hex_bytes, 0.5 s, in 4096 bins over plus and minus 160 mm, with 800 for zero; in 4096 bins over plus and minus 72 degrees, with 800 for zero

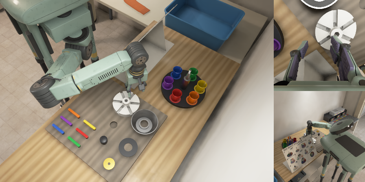R 27 831 520, 2 100 -1, -96 1 -28, 56. Base. Camera 1826, 3 85 53, 100 -4 0

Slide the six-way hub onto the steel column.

8A1A2285E7F67F180087F800800800
